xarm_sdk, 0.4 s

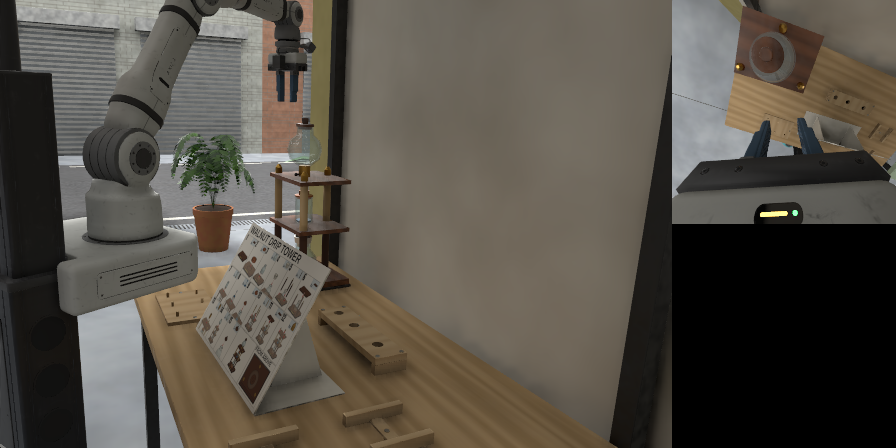R 642 77 1293, 0 0 -100, -5 -100 0, 38. Base. Camera -578 -984 1293, 79 57 -22, 59 -81 3
arm.set_servo_cartesian([641.6, 77.5, 1293.1, 179.9, -0.2, -3.1])
arm.set_gripper_position(292)
base.move(0.0, 0.0, 0.0)

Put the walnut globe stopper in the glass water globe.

arm.set_servo_cartesian([592.8, 70.7, 1284.4, 179.8, 0.2, -3.1])
base.move(0.2, 0.0, 0.0)
